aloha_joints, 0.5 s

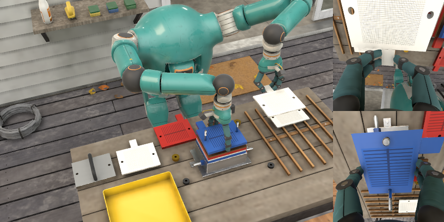R joints 127 38 -81 75 -77 91 65, 559 -3 125, 1 0 -100, -100 0 -1, 113, tips 0 -65 147, 12 66 148, -12 66 149. L joints 149 83 -103 113 -64 88 -34, 455 234 198, 2 3 -100, 0 -100 -3, 21, tips 0 18 145, 12 -20 146, -12 -20 146. Torso joints 371. Base. Camera 1437 -438 1146, -71 19 -68, 31 95 -5
[2.608, 1.443, -1.794, 1.973, -1.124, 1.543, -0.585, 0.17, 0.000, 0.018, 0.145, 0.012, -0.020, 0.146, -0.012, -0.020, 0.146, 2.219, 0.664, -1.410, 1.313, -1.346, 1.586, 1.135, 0.90, 0.000, -0.065, 0.147, 0.012, 0.066, 0.148, -0.012, 0.066, 0.149, 0.371, 0.000, 0.000, 0.000]

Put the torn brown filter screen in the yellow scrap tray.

[2.609, 1.444, -1.794, 1.974, -1.125, 1.542, -0.584, 0.05, 0.000, -0.014, 0.127, 0.012, 0.008, 0.133, -0.012, 0.007, 0.135, 2.314, 0.660, -1.371, 1.240, -1.296, 1.694, 1.106, 0.78, 0.000, -0.025, 0.148, 0.012, 0.034, 0.151, -0.012, 0.034, 0.151, 0.371, 0.000, 0.000, 0.000]
